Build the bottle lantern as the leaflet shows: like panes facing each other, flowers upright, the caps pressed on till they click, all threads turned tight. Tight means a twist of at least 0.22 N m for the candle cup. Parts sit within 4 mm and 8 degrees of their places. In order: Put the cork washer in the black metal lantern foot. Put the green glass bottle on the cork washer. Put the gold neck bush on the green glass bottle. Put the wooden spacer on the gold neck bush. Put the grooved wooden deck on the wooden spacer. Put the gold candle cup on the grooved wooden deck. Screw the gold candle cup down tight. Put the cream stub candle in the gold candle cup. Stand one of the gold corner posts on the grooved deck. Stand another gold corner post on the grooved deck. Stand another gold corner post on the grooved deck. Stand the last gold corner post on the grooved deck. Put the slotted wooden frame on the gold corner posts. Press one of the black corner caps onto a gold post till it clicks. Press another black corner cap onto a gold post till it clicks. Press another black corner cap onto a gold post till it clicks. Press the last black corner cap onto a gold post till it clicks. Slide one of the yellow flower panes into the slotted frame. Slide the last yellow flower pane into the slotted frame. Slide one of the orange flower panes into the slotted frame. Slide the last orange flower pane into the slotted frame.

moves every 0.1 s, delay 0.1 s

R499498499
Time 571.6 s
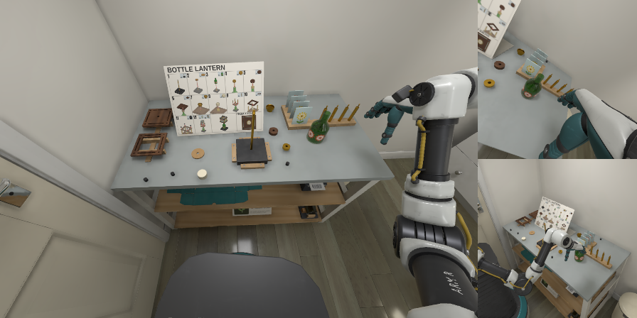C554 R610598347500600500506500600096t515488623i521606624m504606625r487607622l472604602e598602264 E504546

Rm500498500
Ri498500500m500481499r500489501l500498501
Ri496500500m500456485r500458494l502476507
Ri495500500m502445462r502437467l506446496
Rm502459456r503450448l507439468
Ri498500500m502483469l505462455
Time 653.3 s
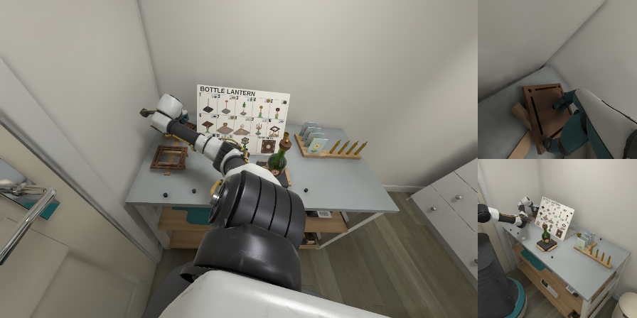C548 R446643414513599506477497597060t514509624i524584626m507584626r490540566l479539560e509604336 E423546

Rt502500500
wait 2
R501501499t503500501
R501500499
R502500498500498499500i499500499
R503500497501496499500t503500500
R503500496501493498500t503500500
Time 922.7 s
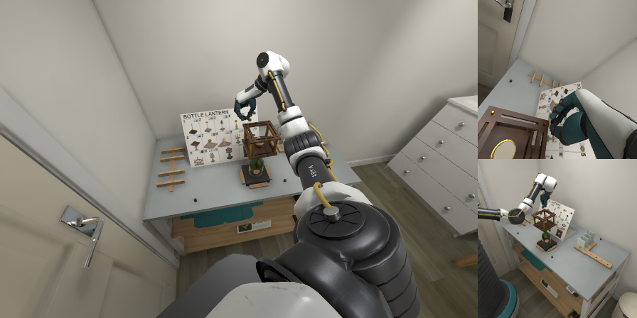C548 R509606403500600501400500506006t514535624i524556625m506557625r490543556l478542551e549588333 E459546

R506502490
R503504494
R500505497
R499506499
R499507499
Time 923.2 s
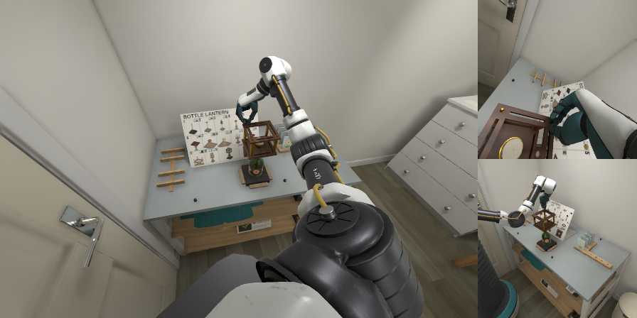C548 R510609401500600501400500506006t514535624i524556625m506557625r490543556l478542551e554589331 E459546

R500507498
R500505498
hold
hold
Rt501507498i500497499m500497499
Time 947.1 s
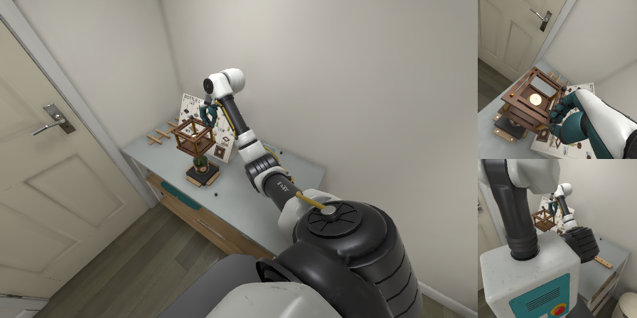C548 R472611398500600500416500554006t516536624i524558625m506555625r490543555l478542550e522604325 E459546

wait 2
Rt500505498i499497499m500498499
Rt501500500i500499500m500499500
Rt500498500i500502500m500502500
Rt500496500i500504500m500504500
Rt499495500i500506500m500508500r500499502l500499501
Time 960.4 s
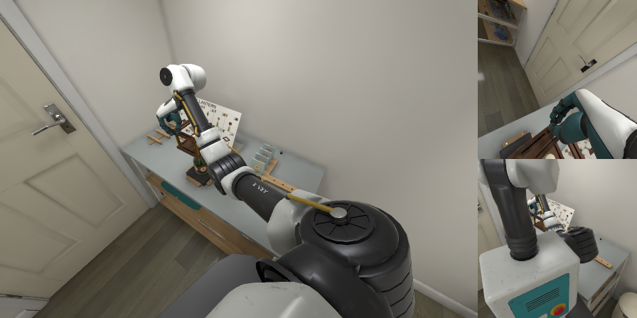C548 R439605379501600502400501499005t517536624i524556626m507556625r490543556l478541551e495595321 E459546

R488502528499505500500
R494503515
Rt499510497
hold
hold
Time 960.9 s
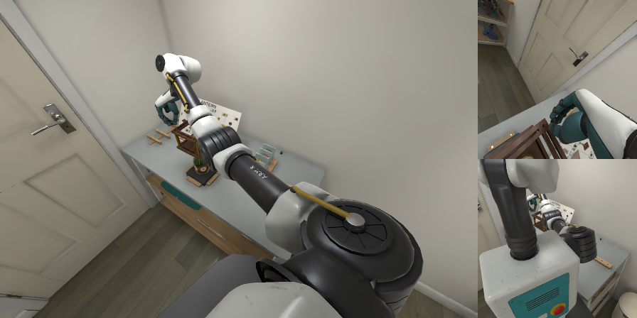C548 R434605391501600499400501505005t517536624i524556626m507556625r490543556l478541551e491579325 E459546

R500498499501500501500
R500498499
hold
hold
hold
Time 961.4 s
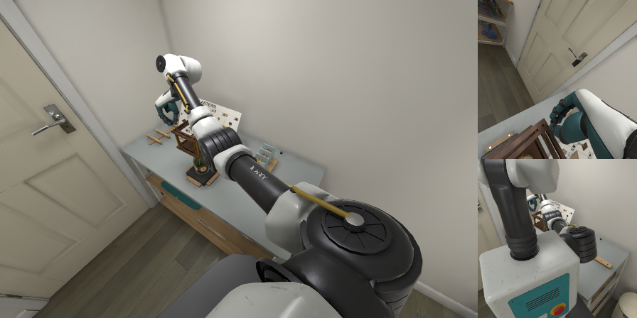C548 R434605392500600500400500505005t516536624i524556626m507556625r490543556l478541551e491580325 E459546

hold
hold
hold
R504500493
R508502488500500499500
R508505489
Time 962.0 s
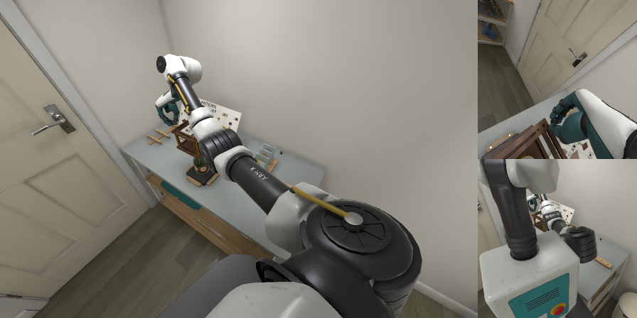C548 R434605391500600500400500505005t515536624i524556626m507556625r490543556l478541551e491581325 E459546

R504505494
R500505498
R499506499
R499507498
R500507498
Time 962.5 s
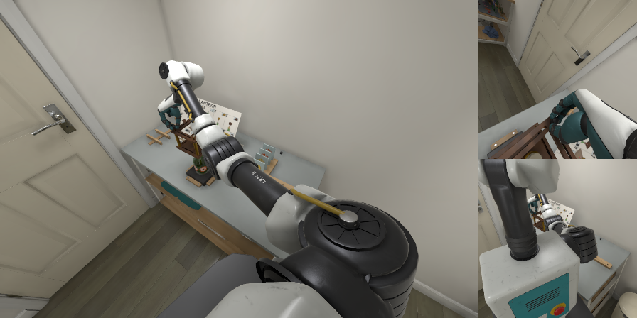C548 R436609389501600500400501505005t515536624i524556626m507556625r490543556l478541551e493586324 E459546

R501504498
hold
hold
hold
Rt501507498i499495498m499497499
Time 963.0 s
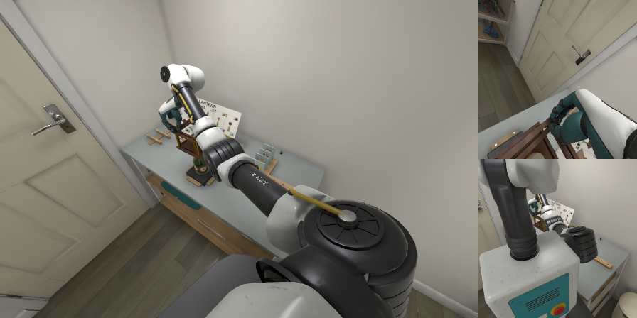C548 R436611389501600500400501505005t515536624i524556626m507556625r490543556l478541551e493588324 E459546

Rt500503499i500498499m500499499
Rt500499500i500501500m500501500
Rt500497500i500504500m501503500
Rt500495500i500505500m500505500
Rt500494500i500508500m500507500r500498504l500499502
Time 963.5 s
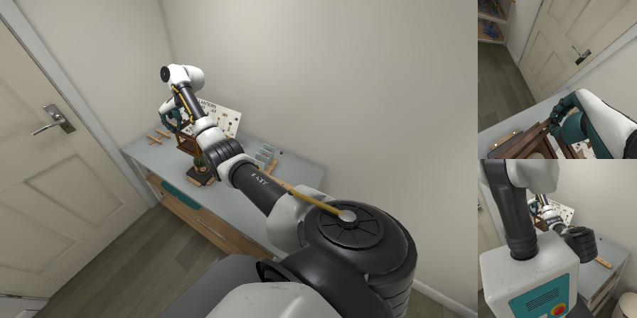C548 R436611389501600500400501505010t515533624i524559626m507558625r490543556l478541551e493588324 E459546

Rt500497500r500499503l500498505
Ri499503500r500498507l500499504
Rt500501500r500499504
R499493498i500499500l501500502
R498488499m500499500r500500502
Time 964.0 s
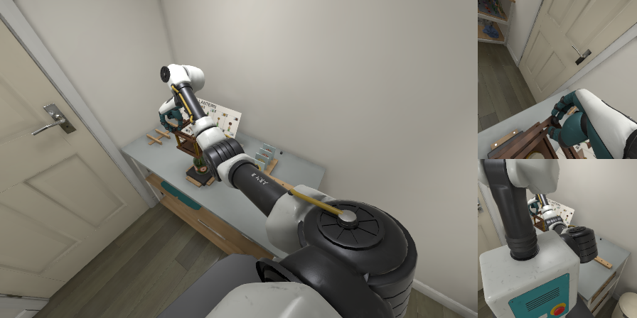C548 R436611389501600500400501505020t515529625i523565626m507565625r490540562l478540556e493588324 E459546

R498488499r500500502l500500502
Rr500500502l500500502
Rr500500502
Rr500500502
Rl500500501
Rt500505500i500494500m500496501l501499501
hold
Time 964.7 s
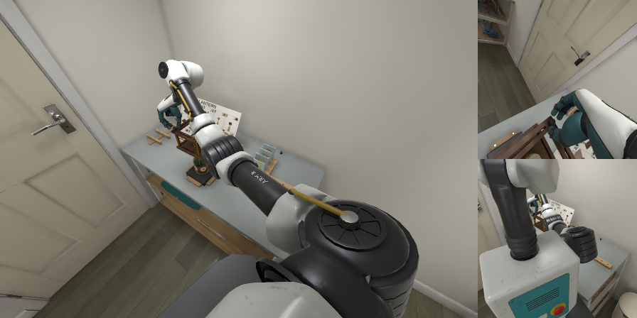C548 R436608389501600500400501505019t515530625i524564626m506564625r490540566l478540559e493586324 E459546

Rt500505500i500494500m500495500
Rt500505500i500494500m500494500
Rt500505500i500494500m500494500
Rt500505500i500493500m500494500
Rt500502499i499498499m500498499
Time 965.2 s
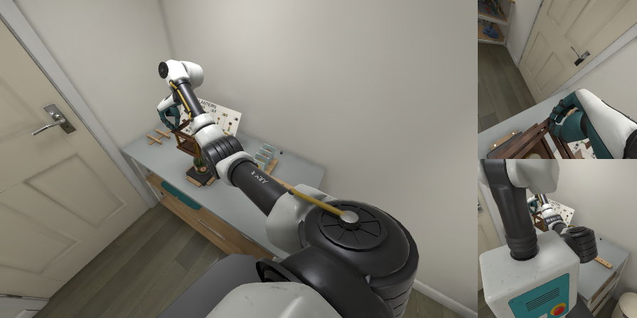C548 R436608389501600500400501505003t515537625i524555626m507556626r490540566l479539560e493586324 E459546

Rt500508497i499496498m499496497r500500499l500500499
Rt501515494i498495497m499493495r500500497l500500497
Rt502518493i498494497m499491495
R500500498t501515494r500500497l501500497
R500502498i498493498m499489495r500500497l501501497
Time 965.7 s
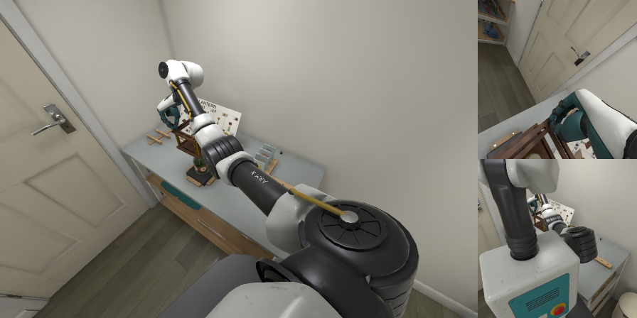C548 R436608389501600500400501505000t516540624i524552625m506556626r490540564l479539557e493586324 E459546

R500505498t501513495i498492497r500500497
R500507498r500500497l500500498
R501510498r500500497l500500498
R501512498
R501514498
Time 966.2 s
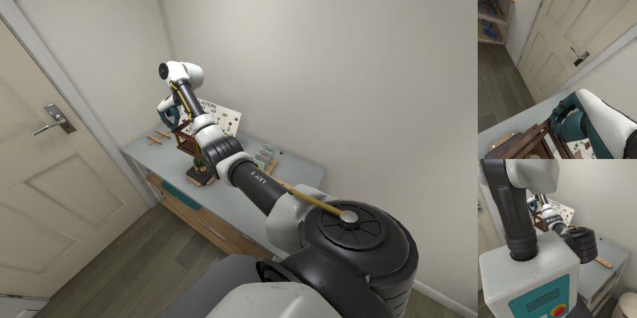C548 R435609390500600501400500505000t515541623i523552625m505555626r491540559l479539554e493586325 E459546

R501516498499500499500t500507498i499495498m501494497r499501499l500501499
R501517498t500504499i499497499m501497498r499502500l500501500
hold
Ri499497499r500501502l500500502
hold
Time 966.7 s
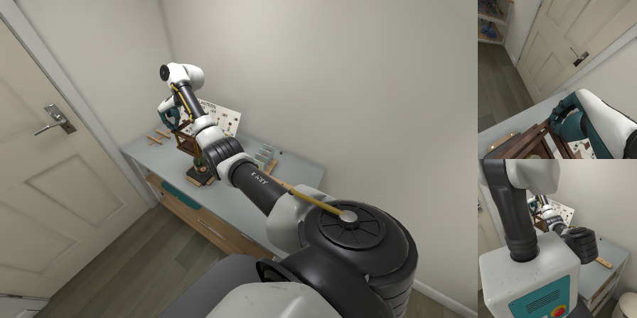C547 R435609390499600502400499505000t515540624i524553625m505554625r490541558l479541552e492587325 E459546

hold
hold
R500507499t500503499i499498499m500498499r500500501l501500501
R500500499t500496500i500505500m501504500r500499503l501499502
R500499499499500499500t500489501i501511500m501511500r500498504l500499504
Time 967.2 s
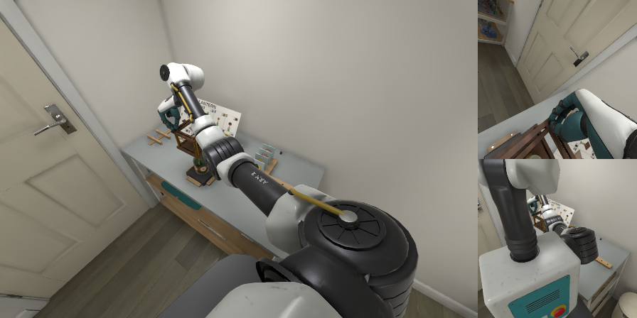C547 R435609390499600501400499505000t515540624i524553625m505554625r490542560l478540554e492587325 E459546

R500498498t499486501i500513500m501512500l500499504
R500493497i500512501m501511500r500500502
R500485497t500495500i499506500m500505500r500500502
R500480498m500501500
R500482498i500499500r500500501l500500501
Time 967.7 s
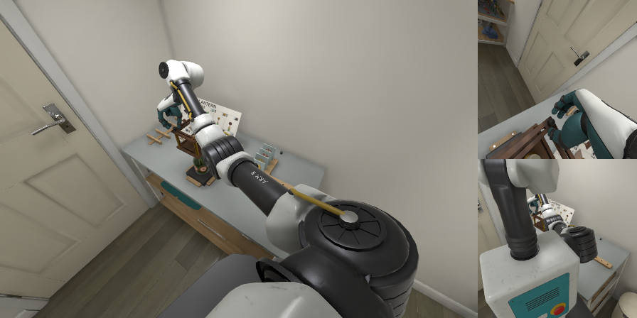C548 R436607389500600500400500505026t515527624i524568625m506568625r490540565l479539559e493586324 E459546

R500487498
R500491498
hold
hold
hold
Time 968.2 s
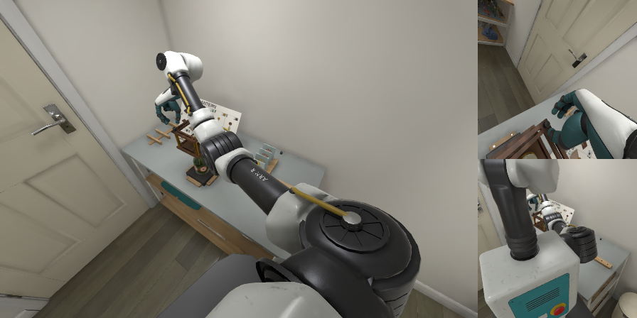C548 R436602389500600500400500505026t515526624i524567625m506568625r490540566l478539560e492583325 E459546

hold
Rt500496501i499506501m500496498
Rt500485502i497518502m499484486
Rt500472501i497530501m499477468
Rt500468498i493530497m500482457
Rt500476497i494520496m501493467
Ri495508497
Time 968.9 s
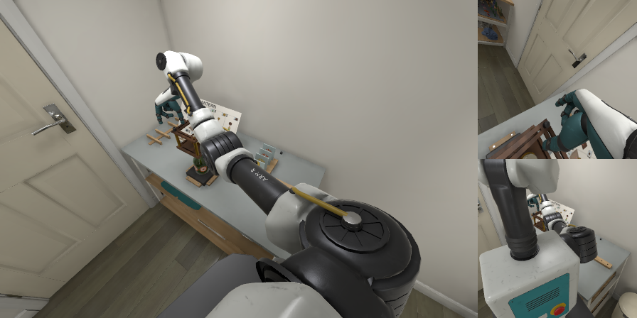C548 R436602389500600500400500505055t515500626i520597627m505544592r490540566l478539560e492583325 E459546

Rm500500494
hold
hold
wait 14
R515497503501502500500t500508501i500496501
R531496508503503499500t500517501i500488501
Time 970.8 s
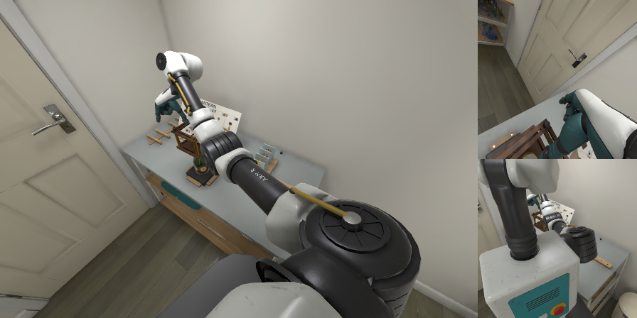C548 R436602389500600500400500505070t515488623i515604624m506543575r490540566l478539560e492583325 E459546

R548496514504505498500i500488501
R555496515505506498500t500513500i500492499
R560499517505507498500t500514500i500492499
R559502516505507498500t500515500i500490499
R559505517505506498500t500513500i500488500
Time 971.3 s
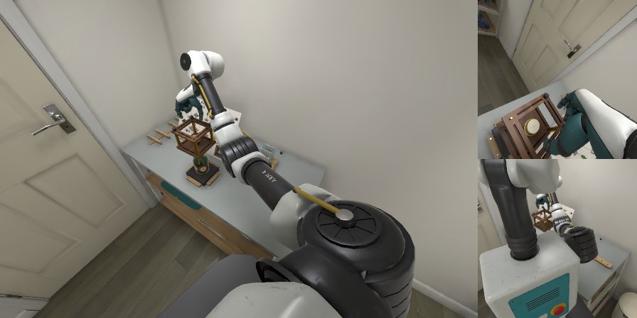C548 R456601396502600507401501513041t515509624i515588625m506543575r490540566l478539560e506590328 E459546

R558507516505506498500t500510500i500488500
R558509516505506498500t500508500i500488500
R558511516505507498500t500501500i500495500
R557513517506507498500t502519495i502479495m501500498r500501498l501500498
R557515517506506498500t500504499i500495499m500501500r500501500l501500500
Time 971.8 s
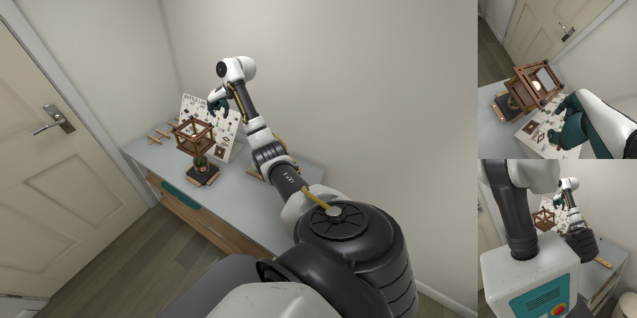C548 R484606405506599514403503524017t515525624i515571625m506543574r490540566l478539560e529596331 E459546

R556517516505506498500t502522493i503478493m500501498r500500498l500500498
R556518516505506499500t499495502i499505502m500500501r500500501l500500501
R555520515505506499500t499491503i498508503m500500501
R555521516506506498500
R554522515505506498500
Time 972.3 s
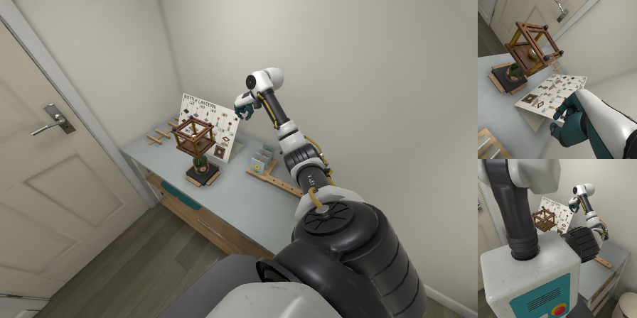C548 R511615415511597522406503534004t515533623i516562624m506543574r490540565l479539559e553596328 E459546

R554523515505506498500i500502500
R554524515505506498500
R553525515506506498500
R553525515506506498500
R553525515505506499500
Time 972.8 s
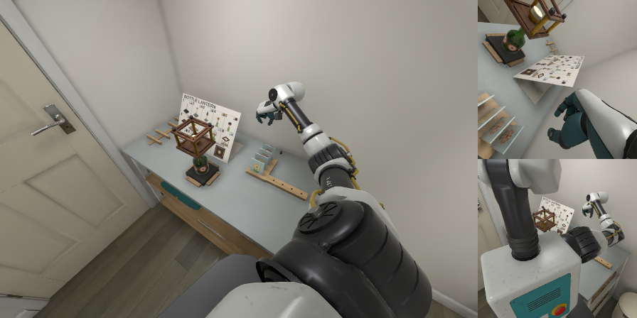C548 R535626422516595528409502542014t515527625i515567625m506544574r490541566l479539560e568592324 E459546

R553524515505506499500
R552524515505506498500
R547522514505506498500
R537518511504505498500
R522511505
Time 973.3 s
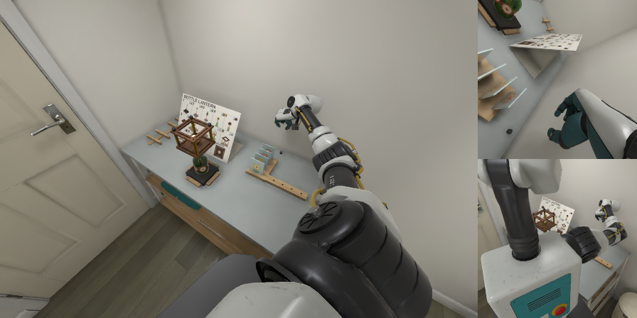C548 R563639432521592534415500552014t515526625i515567625m506544574r490541566l479539560e569590325 E459546

R509504501
hold
hold
R499497496
hold
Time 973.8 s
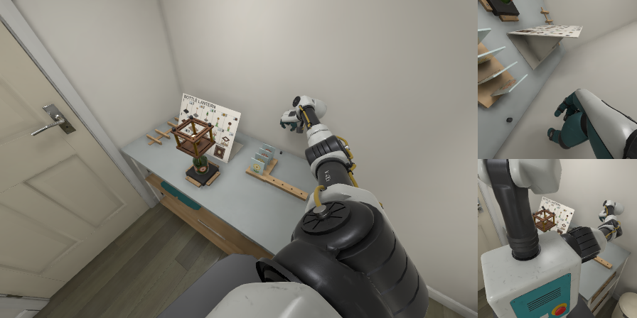C548 R569643434523591535416500554014t515526625i515567625m506544574r490541566l479539560e564588328 E459546

hold
R499499497
R499504497e499506501
R499511497e500514501
R499520496e503523500
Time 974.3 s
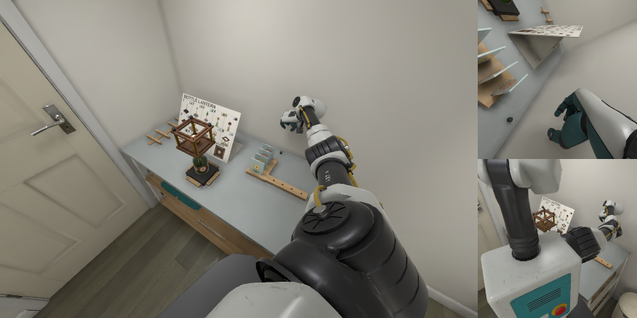C548 R569643434523591536416500554014t515526625i515567625m506544574r490541566l479539560e564588328 E459546

R499524497e501525501
R499527497e499526502
R500525497e499525502
R500521497e501524501
R500519497e502523501
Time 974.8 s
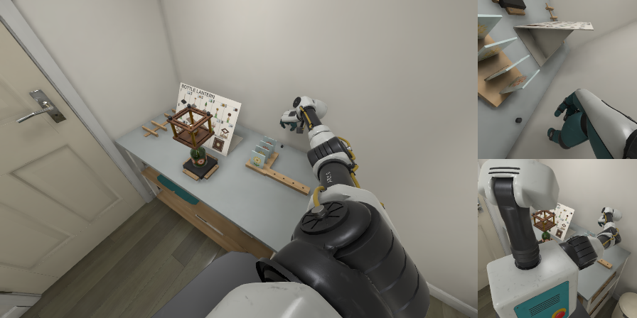C549 R571645432523591535416500554014t515526625i515567625m506544574r490541566l479539560e568589325 E459546

R499520497e502523501
R499519497e503523501
R499519497e503523501
R500518497e503522501
R500520497e503522501
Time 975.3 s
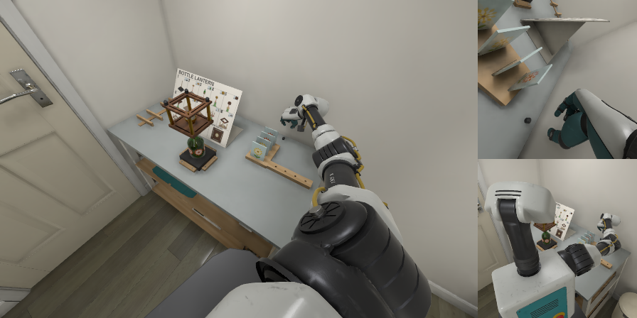C550 R574644429523591535416500554014t515526625i515567625m506544574r490541566l479539560e573590322 E459546

R499519497e504522501
R499519497e504522501
R500516498e505520501
R499514497e507518500
R499508497e508513500
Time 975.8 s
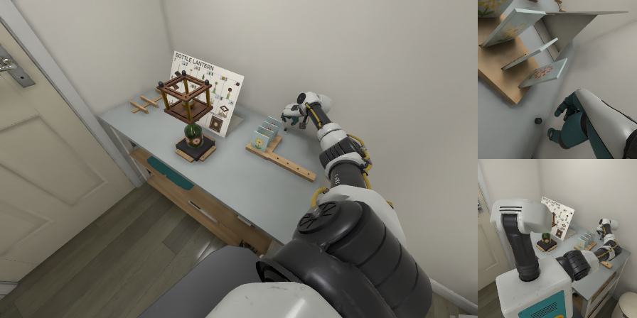C552 R578642425523591535416500555014t515526625i515567625m506544574r490541566l479539560e580588317 E459546

hold
R500496498
R500496497
hold
hold
